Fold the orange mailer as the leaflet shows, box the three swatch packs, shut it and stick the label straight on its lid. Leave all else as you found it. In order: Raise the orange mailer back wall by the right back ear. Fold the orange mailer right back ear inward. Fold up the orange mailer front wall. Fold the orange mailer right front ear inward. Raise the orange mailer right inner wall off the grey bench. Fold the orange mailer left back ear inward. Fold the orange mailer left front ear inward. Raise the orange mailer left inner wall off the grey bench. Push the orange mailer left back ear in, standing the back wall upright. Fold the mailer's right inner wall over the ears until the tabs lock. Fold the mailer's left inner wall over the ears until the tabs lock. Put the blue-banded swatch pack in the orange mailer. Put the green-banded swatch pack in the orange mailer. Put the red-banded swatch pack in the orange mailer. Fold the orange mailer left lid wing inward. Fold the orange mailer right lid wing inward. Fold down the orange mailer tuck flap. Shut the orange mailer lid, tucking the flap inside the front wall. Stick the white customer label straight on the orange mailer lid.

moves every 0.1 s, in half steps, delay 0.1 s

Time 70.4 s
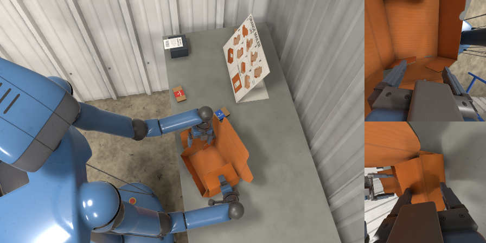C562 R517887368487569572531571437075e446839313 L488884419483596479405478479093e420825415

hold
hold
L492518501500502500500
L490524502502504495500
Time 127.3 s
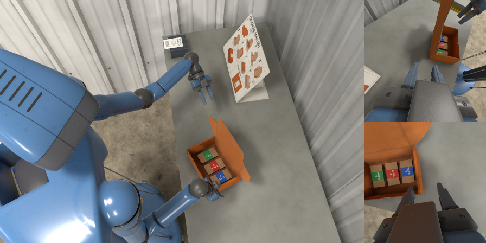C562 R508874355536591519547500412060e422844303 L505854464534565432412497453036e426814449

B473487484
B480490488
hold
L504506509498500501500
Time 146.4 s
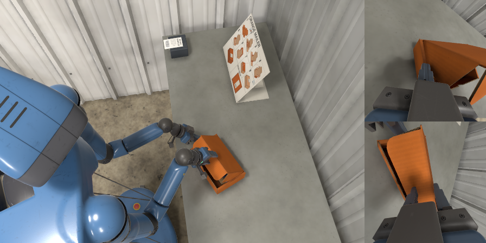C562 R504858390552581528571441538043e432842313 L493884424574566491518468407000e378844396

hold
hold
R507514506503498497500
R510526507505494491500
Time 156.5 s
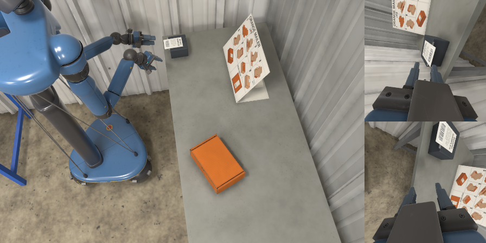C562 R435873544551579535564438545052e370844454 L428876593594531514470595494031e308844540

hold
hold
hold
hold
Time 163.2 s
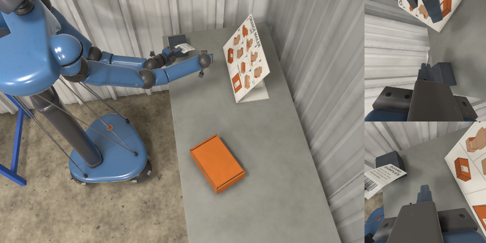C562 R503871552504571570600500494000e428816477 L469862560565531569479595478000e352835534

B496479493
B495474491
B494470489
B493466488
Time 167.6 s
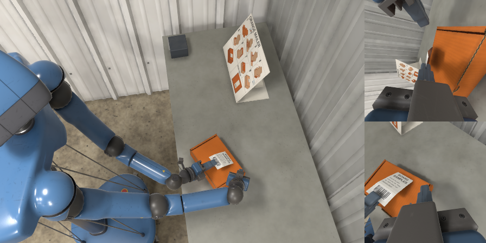C562 R536872378525571566594500465000e444818327 L507872389582530548474595485000e392834399

R454520579 L486524493
R456518574 L489524494
R468512556 L491522495
R480508535 L494520496
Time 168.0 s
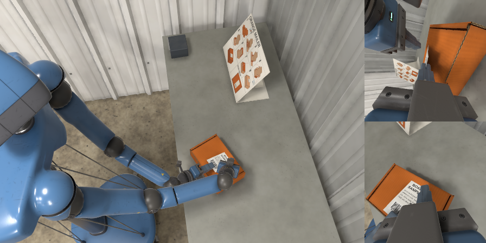C562 R527876395524571566594500466000e437823333 L505878388582531548474595485000e392834398

R492504517 L496520495
L496518495
L497510499
hold
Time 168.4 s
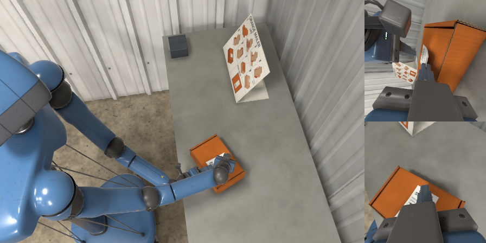C562 R524877399524571566594500466000e435823335 L504882387582531548474595485000e392833397

L498500501
hold
hold
hold
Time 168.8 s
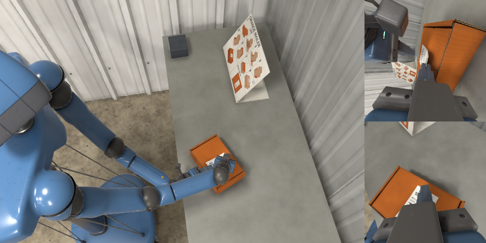C562 R524877399524571566594500466000e435823335 L503882387582531548473595485000e392833397

R498514501
R498528501
R499528503
R501520502
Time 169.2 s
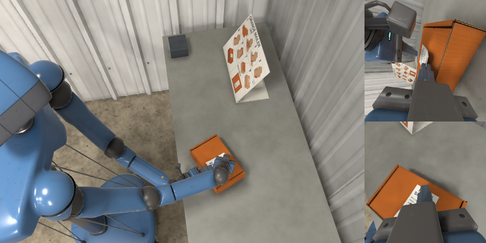C562 R524879399524571566594500466000e436823335 L503882387582531548473595485000e392833397

R500516500
R499514498
R497512499500500500500
hold
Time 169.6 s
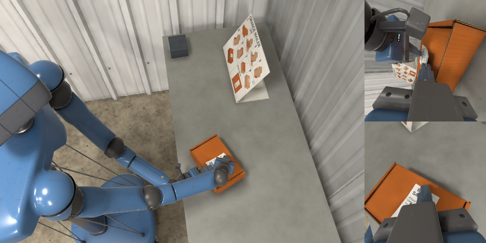C562 R524883400524571566594500466000e437822336 L503882387582531548474595485000e392833397

hold
L500498500500500500510
L500496500500500500509
L500496500
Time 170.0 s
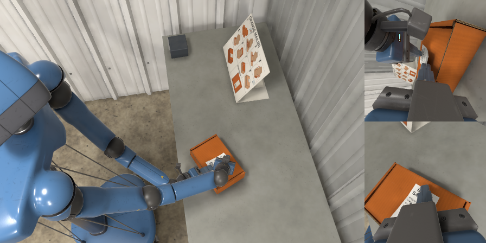C562 R524883400524570567594500466000e437822336 L503882387582530548474595485000e392833397

L497498497
L485496491
L469494485
L457494486
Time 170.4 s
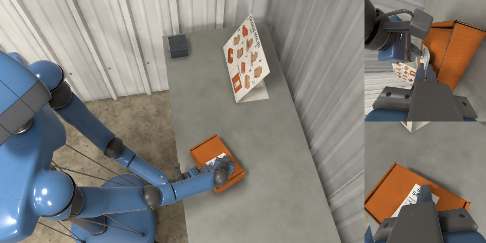C562 R524883400524570567594500466000e437822336 L503882387582530548474595485008e391834398

L446500491
L441518506
L443536521
L472552521
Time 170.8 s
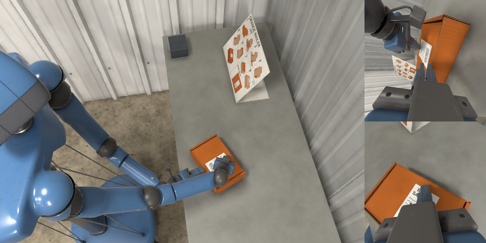C562 R524883400524570567594500466000e437822336 L490882385582531548474595485008e381839401

L504556514
L519542509
R495510498 L519520509
R483510490 L512508508
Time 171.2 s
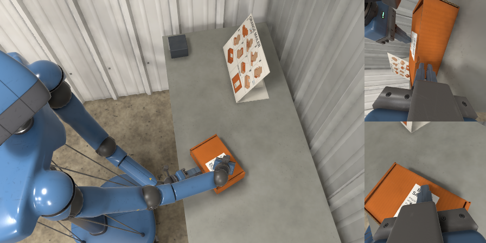C562 R524883400524570567594500466000e437822336 L488892388583530548474595485008e382838401

R466512482
R455512476 L500500500
R450512472
R450512472
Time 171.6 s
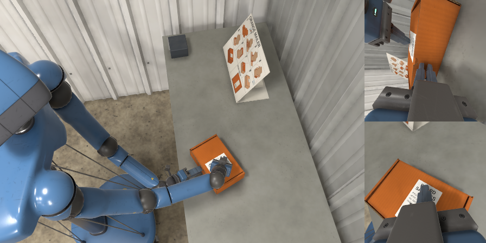C562 R520883397525570567594499466000e430828333 L489893389582530548474595485008e383838401

R453512473
R453512473
R453512473
R456512475
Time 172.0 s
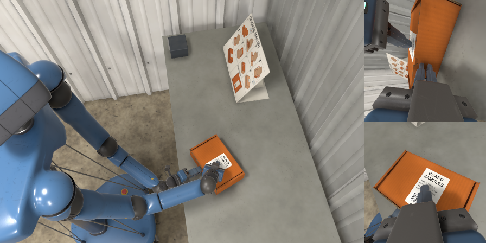C562 R510884392525570567594499466000e419835328 L489893389583530548474595485008e383838401

R464512479 L503500501
R476512486
hold
hold
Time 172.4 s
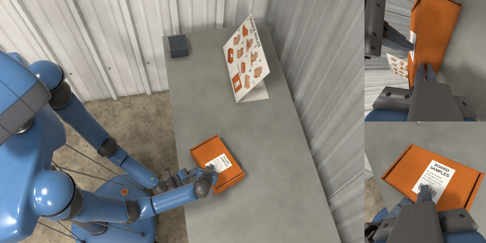C562 R504884388525570567594499466000e413838326 L489893389583530547474595485008e383838401

hold
R495492498 L490496493
R498470495497500503515 L477490488500500500512
R509446476 L461476495
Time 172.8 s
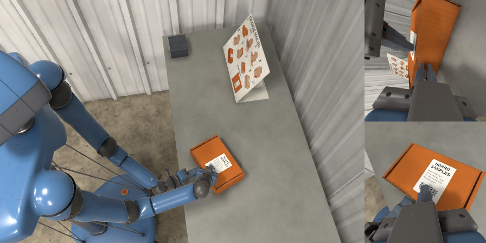C562 R503882387524571566594500466000e412838326 L488893388583530548474595485008e382838401

R518440451500500500535 L449462507500500500530
R522442431 L443456521
R527446423500500500540 L448452530500500500527
R528452424500500500529 L453454532
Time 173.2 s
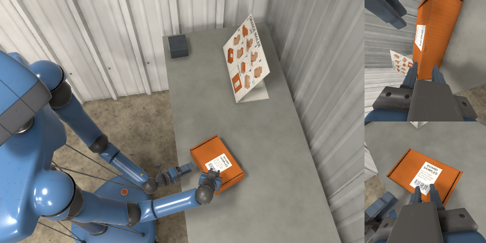C562 R507870376524571566594500466032e414838323 L477885391582531547473595484045e370842408

R527458431500498500521 L458460529500498500507
R519470450 L468470523
R512480468 L479480516
R504492485 L490490507
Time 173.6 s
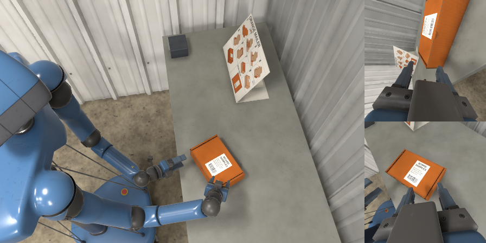C562 R512862363524571567594500466060e420835319 L469877396582532548473595484060e359844417

R502496495
hold
L500500500
hold
hold
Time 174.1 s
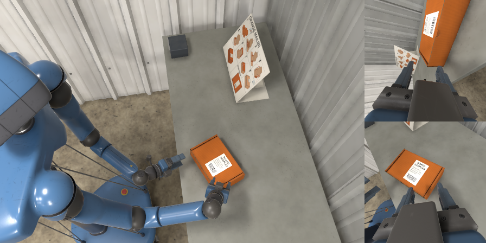C562 R513861361524571567594500466060e421835318 L468876397582531548473595484060e358844418

hold
R499500503
hold
hold
hold
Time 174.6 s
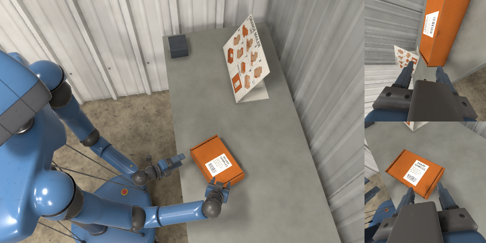C562 R513861362524571567594500466060e421835318 L468876397582531548473595484060e358844418

hold
hold
hold
hold
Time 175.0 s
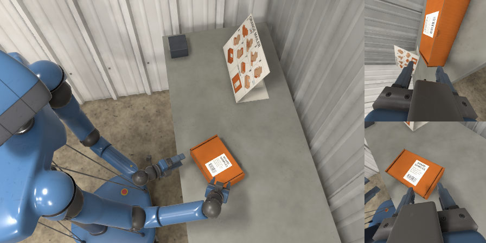C562 R513861362524571567594500466060e420835318 L468876397582531548473595484060e358844418

hold
hold
hold
hold
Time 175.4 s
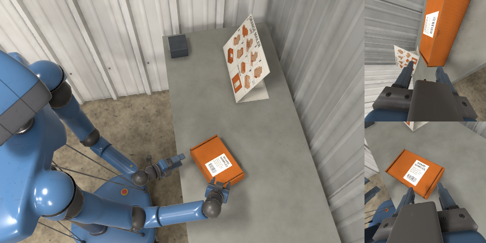C562 R513861362524571567594500466060e420835318 L468876397582531548473595484060e358844418

done
